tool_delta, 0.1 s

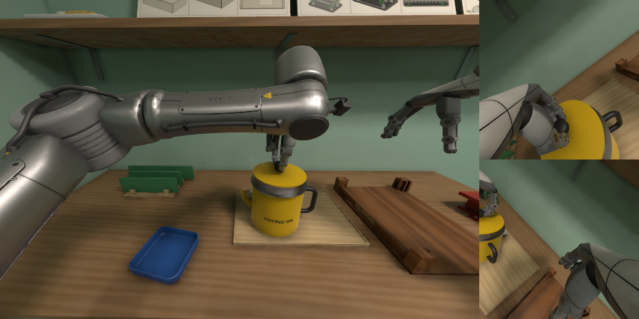R 432 119 381, 0 100 0, -24 0 97, 104, tips 9 -10 133, 25 112 135, 7 113 135, -11 113 131. L 113 193 401, 0 100 0, -2 0 -100, 22, tips 15 -30 134, 26 -68 136, 6 -69 135, -11 -45 61. Base. Head -14 24. Camera 410, 0 41 91, 100 0 0

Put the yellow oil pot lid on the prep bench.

R500500500 L497496483500500500485t501483495i498510497m500507497r500499499 B500500500 E499501
